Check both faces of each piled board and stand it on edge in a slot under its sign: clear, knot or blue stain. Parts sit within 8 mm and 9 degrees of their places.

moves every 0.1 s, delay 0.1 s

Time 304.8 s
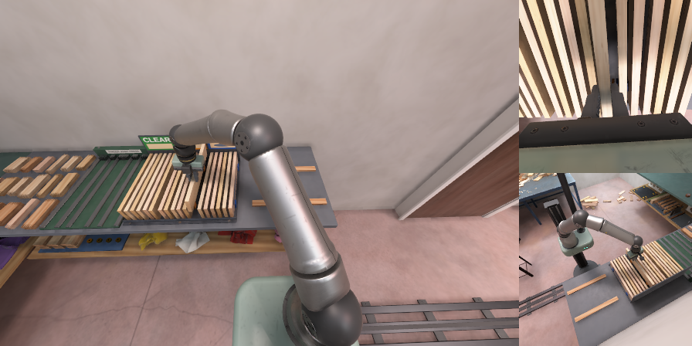C548 R427652375491600499600509502015e499557325

R501524503
R500519503
R500516501500500499500
R499512500500500498500
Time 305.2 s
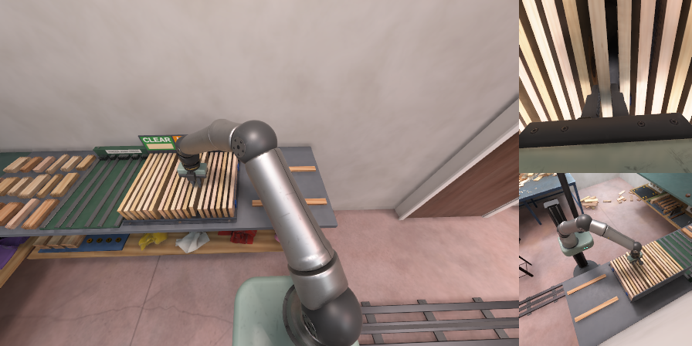C548 R427663376490600499600510503015e497563328

R498510500501500498500
R499507501501500498500
R499505500
hold
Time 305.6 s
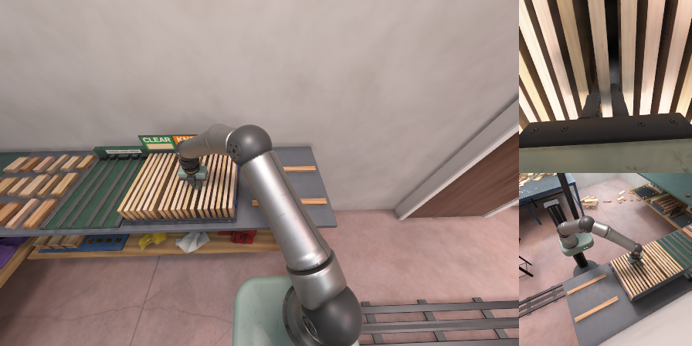C548 R427668377493600499600507503015e494566329

hold
R500503500500500500510
R500503500500500500506
hold
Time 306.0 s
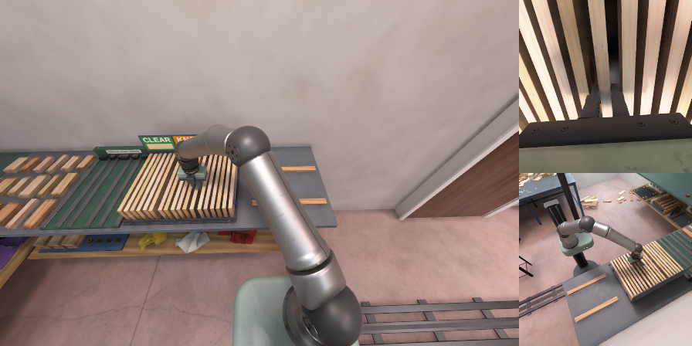C548 R427668377494600499600506503026e493566329

hold
hold
R500497500
R500493500
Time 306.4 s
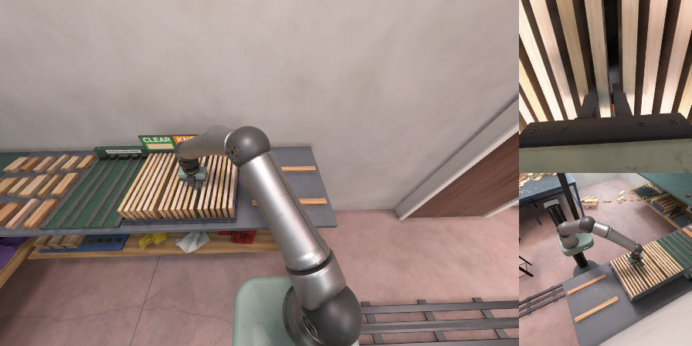C548 R427668376494600499600506503021e493566329

R500483500
R500473499500500500540
R504462493500500500540
R509457485500500500540e516471486
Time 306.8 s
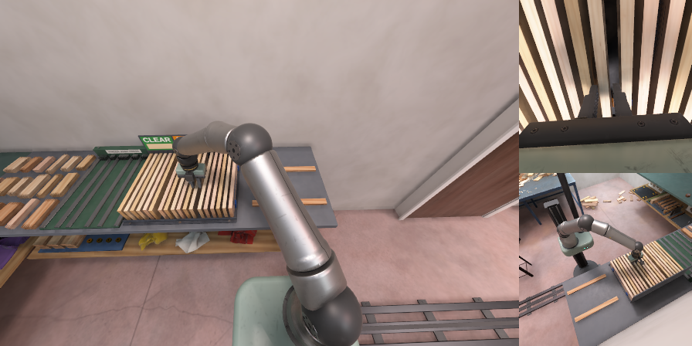C548 R427661376494600499600506503033e494563327

R515461476500500500534
R519470470
R517480471
R513487477
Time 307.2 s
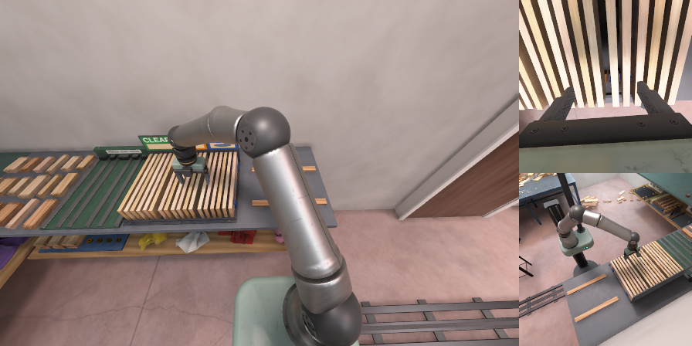C548 R433645367494600500600506503096e502549319

R509493486
R505496492
R502498496
hold
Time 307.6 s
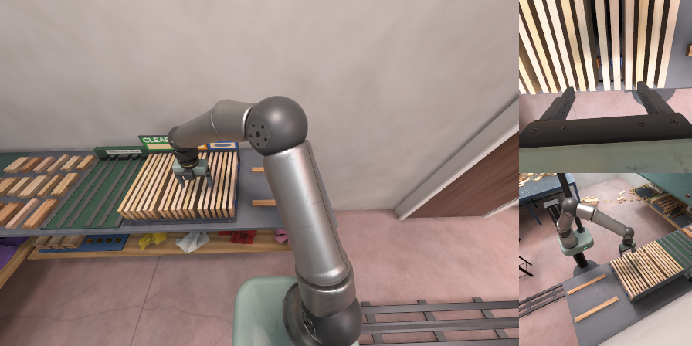C548 R437641360494600500600506503096e506542313

hold
hold
hold
hold
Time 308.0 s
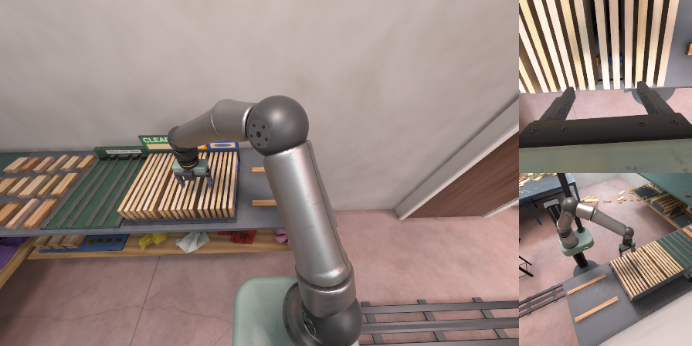C548 R437641359494600499600506503096e507542313

hold
hold
hold
hold
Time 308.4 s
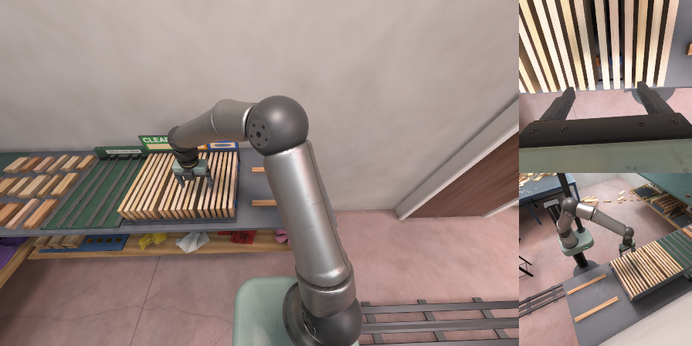C548 R437641359494600499600506503096e507542313

done
